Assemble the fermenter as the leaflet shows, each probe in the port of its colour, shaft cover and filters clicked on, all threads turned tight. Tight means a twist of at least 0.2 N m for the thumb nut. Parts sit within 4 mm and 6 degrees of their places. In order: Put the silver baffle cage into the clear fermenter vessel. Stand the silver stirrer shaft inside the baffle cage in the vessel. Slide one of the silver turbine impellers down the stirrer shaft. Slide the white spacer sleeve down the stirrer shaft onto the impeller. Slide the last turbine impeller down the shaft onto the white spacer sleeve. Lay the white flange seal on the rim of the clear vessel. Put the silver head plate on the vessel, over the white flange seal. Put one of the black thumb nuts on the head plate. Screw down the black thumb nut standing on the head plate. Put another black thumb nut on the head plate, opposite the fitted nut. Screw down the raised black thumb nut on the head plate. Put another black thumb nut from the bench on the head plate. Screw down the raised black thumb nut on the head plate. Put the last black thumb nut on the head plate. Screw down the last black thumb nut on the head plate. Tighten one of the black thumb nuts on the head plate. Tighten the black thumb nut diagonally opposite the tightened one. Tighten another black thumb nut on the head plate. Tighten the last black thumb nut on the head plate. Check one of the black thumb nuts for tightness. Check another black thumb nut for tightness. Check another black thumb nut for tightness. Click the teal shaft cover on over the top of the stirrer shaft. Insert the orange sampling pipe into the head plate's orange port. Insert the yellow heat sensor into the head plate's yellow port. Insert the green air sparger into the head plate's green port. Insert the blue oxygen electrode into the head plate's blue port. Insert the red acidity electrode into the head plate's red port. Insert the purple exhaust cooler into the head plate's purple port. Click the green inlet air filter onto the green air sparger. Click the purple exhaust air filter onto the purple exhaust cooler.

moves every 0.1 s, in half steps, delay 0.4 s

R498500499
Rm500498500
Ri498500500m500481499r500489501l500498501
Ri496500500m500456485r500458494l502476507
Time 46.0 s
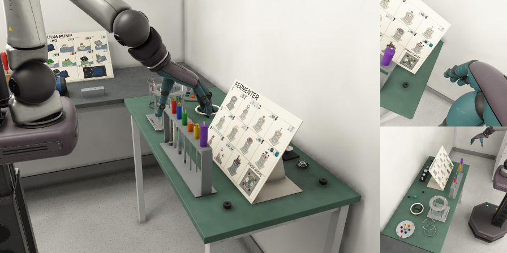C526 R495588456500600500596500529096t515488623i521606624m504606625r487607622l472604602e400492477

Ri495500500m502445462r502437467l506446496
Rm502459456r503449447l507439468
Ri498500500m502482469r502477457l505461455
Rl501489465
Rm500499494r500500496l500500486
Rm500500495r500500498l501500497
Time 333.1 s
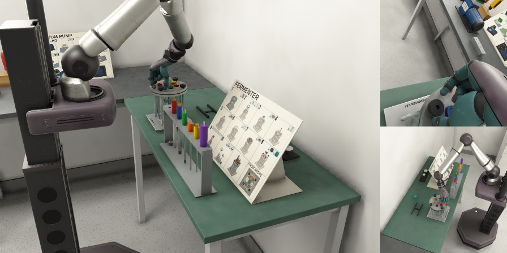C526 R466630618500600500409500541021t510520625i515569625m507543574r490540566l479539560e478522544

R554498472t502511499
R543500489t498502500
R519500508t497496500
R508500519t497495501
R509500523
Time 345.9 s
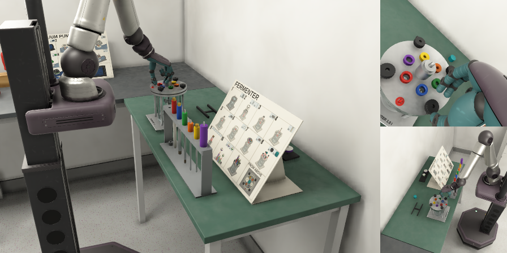C526 R468623617500600500589500545032t515523625i523570626m506570625r490540566l479539560e438498552

R498512499
R498526499499498502500
R498534499
R498532499
R500522497500500500500
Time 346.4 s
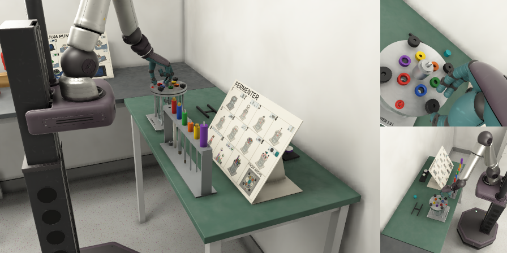C526 R468623617500600500592500538032t515523625i523570626m506570625r490540566l479539560e438499553

hold
R498504496
Rt500506500i500494500m500495500
hold
R500500497i500494500m500495500
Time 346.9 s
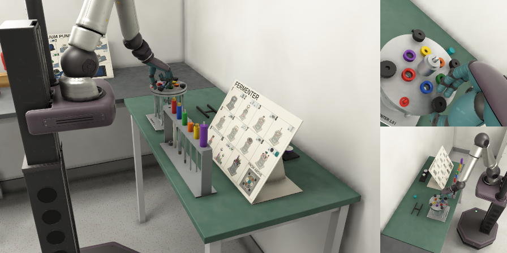C526 R468628617499600499592501539032t515523625i523570626m506570625r490540566l479539560e441501557

Rt500501500i500494500m500495500
Ri500494500m500495500
Rt500503499i500498499m500499499
Rt502518495i499493497m500494497r500501498l500500499
Rt503532488i498487495m499488494r500500497l501500497
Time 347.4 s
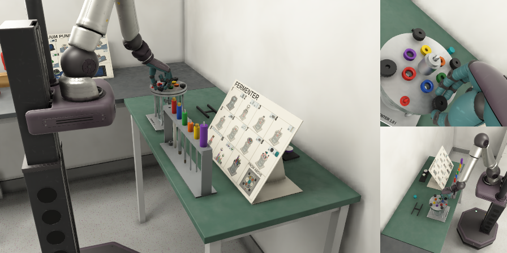C526 R468629617500600499592501539022t515527625i524564626m506565626r490540566l479539560e441502558

Rt505540482i497481493m499483492
R500498497t504538482i497482492m499482491r500500497l501501497
Ri496481492m499481491r500500497l501500497
Rr500500497l500500498
Ri496483493r500500497l500500498
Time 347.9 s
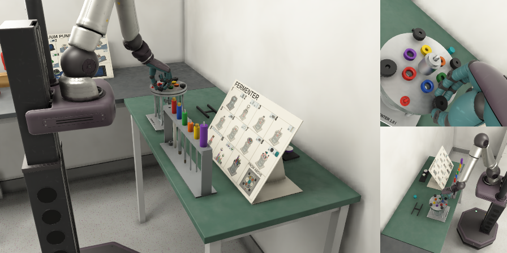C526 R468629617499600499592501539017t516530624i524561625m506563625r490540564l479539558e442502558

R501500496
Ri497482493r500501497l500501498
hold
hold
R503500497500526500500r499501499l500501499
R503500497500550500500
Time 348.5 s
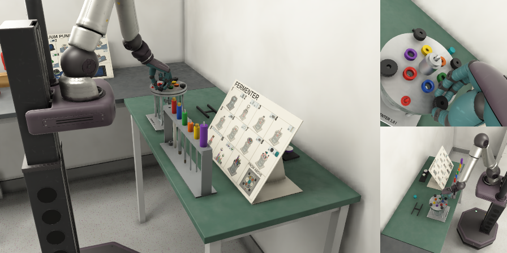C526 R468629617500600500592501539016t516531624i524560625m505563625r491540559l479540553e442502558

R503500497500572500500
R503500497500580500500r500501499l500501499
R501500496500584500500
R501500496498582499500
R499500494497562500500
hold
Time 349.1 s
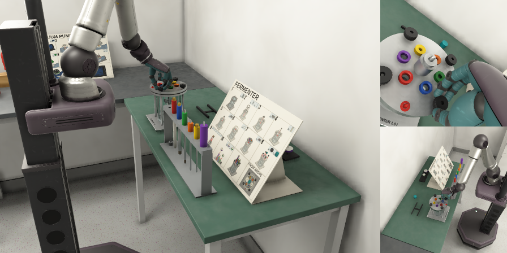C526 R468629617499600500598501521015t513531624i525559625m505562625r490541557l478541552e442503561

Rt511537483r500501500
hold
R498500493500504500500
hold
R499500494
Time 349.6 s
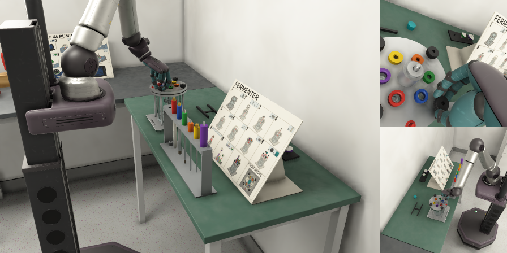C526 R468629618500600500597500475015t510531623i525558625m505563625r490542556l478542551e443507568

R499500494500506500500t512537482i495483492m501480490
R499500494500526500500
R499500494500550500500
R498500499500570500500m495482491
R498500499500576500500
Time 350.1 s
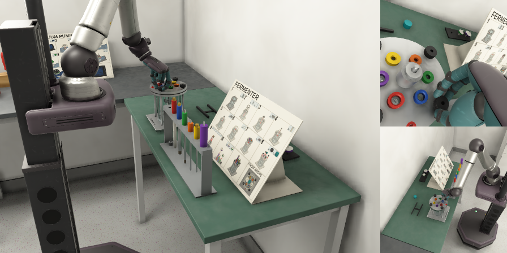C526 R468629617500600500596500472015t511531624i525558625m505563625r490543556l478542551e444507568

R500500497500558500500t514538482m495481491
R498500496
R498498496500516500500
Rt516538482
hold
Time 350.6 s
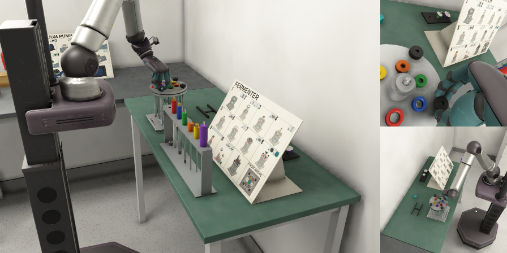C526 R468629617500600500581500441016t510531623i524559625m505563625r490543556l478542551e445511572

hold
hold
hold
R498500496
Rt515538481i496480491
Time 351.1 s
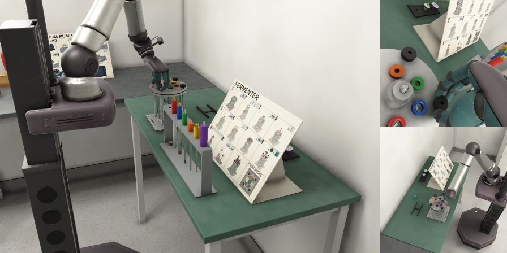C526 R468629617500600500574500433016t512530624i524560625m504562625r490543556l478542551e446512574

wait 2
R498500496500522500500
R498500496500542500500e503516518
R500500497500560500500
R500500497500562500500
R498500496499548502500
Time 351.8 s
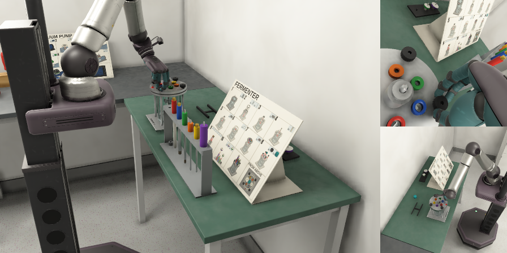C526 R468629617500600500574500433016t513530624i524560625m504561625r490543556l478542551e446512574

hold
hold
hold
R498500496500504500500
hold
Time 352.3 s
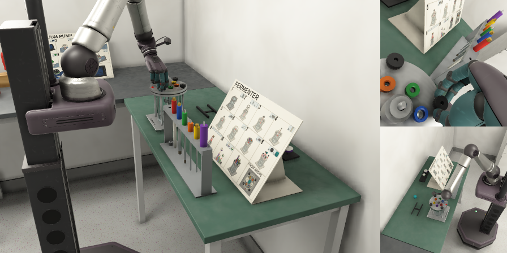C526 R468629617500600500551500414016t513530624i524560625m504561625r490543556l478542551e448515577

Rt512530489i497484494m501487494
Rt504511497i499494498m501495498
Rt500499500i500501500m500501500
Rt500497500i499504500m499503500
Rt501496500i500506500m499505500
R498498499t502493500i500510500m500509500r500499502l500498504
Rt503495500i500508500m501505500r500498506l500499503
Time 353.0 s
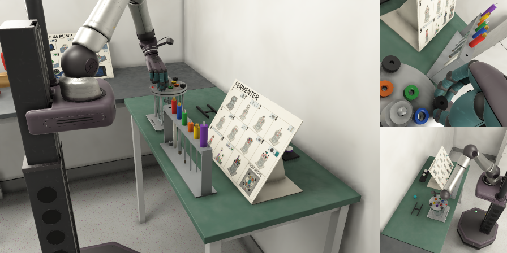C526 R468629617500600500546500411017t513529624i525560625m505562625r490543556l478542551e448516577

Rt502498500i499504500m502503500r500499504l501498506
Rt501501500l500500503
Rr500500502l500500503
Rl500500502
Rr500500502
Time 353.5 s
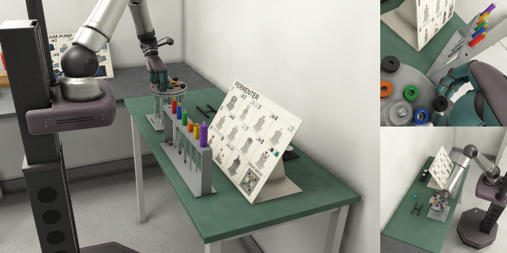C526 R468629617499600500545500411033t514522624i524570625m504570625r490542559l478540554e448516577

Rr500500502
Rr500500502l501500501
Rr500500502
hold
R500486497r500499501l500499501
R500474497
R498466496r500499501
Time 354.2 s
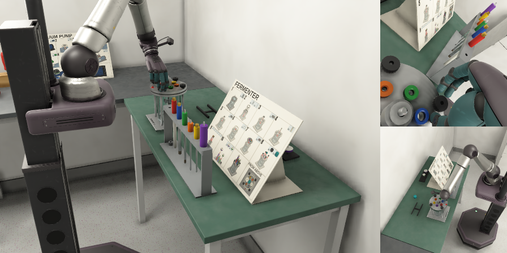C526 R468629617499600500545500411033t515523624i524570625m506570625r490541564l479540559e448516577

R497468497
R497476497
hold
R500494497
hold
hold
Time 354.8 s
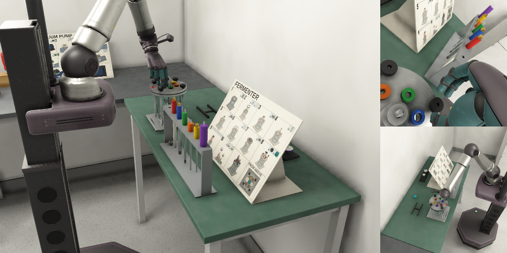C526 R468625617499600500545500411033t515523624i524570625m506570625r490540566l479539560e448514575

R500476500501498498500
R500454503501492498500
R505440512500476500500
R511440522500456500500
R515452533500442500500
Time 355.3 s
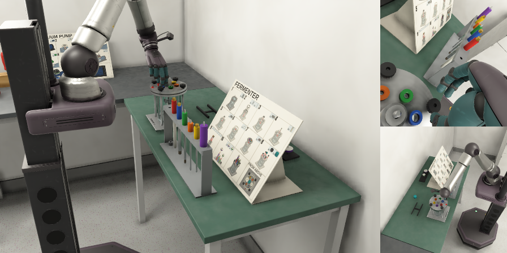C526 R468624617499600500545500411033t515523624i524570625m506570625r490540566l479539560e447513575

R516466537500432500500
R517480540501430498500
R517490540501428498500
R517494540501428498500e491488485
R517496540501426498500
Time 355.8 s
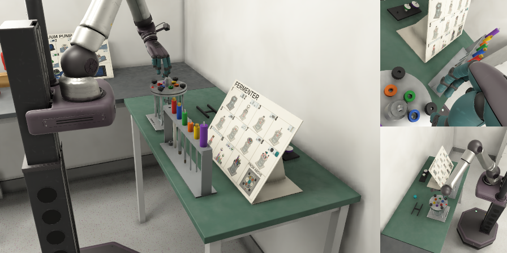C526 R470614621499600500564500423033t515523624i524570625m506570625r490540566l479539560e445509570

R517496540500426500500
R517496540500426500500
R519496539501428498500
R517496540503428500500
R517496540503428500500
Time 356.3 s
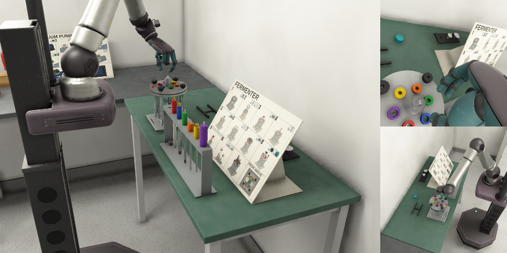C526 R474612629500600500593500462033t515523624i524570625m506570625r490540566l479539560e443507567

R517496540503426500500
R518498538501426498500
R518498538501428498500
R518504538501428498500
R518512538502428501500
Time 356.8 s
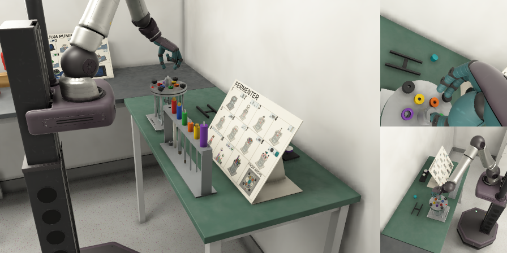C526 R477612637499600500599501510033t515523624i524570625m506570625r490540566l479539560e445505563

R516530537502432501500
R515546533502440501500e549532509
R509554523503458500500e539532519
R505552512503476500500e524526525
R500536503
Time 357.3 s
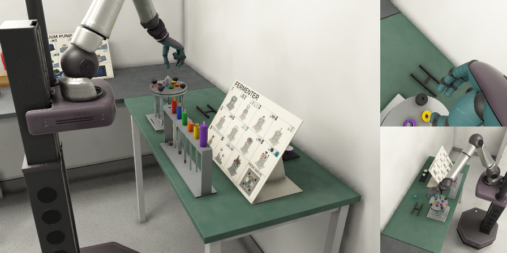C526 R481613645500600499583501556033t515523624i524570625m506570625r490540566l479539560e451506558

hold
hold
hold
hold
R500512497
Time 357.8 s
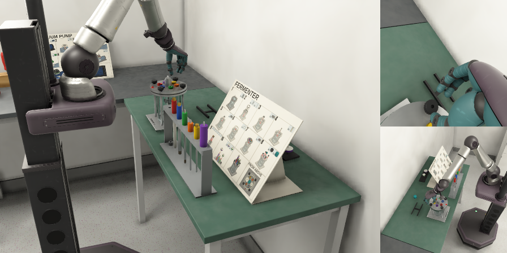C526 R483622649499600500568501574033t515523624i524570625m506570625r490540566l479539560e458511561

R498524496
R498532496
R497532497
R497522497
hold
hold
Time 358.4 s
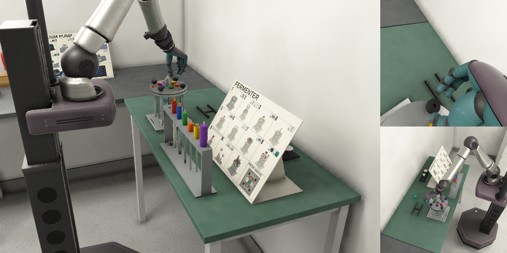C526 R483624649499600500568500574033t515523624i524570625m506570625r490540566l479539560e458512562

Rt500505500i500496500m500496500
hold
Ri500496500m500496500
Rt500504500i500496500m500496500
Rt500499500i500496500m500496500
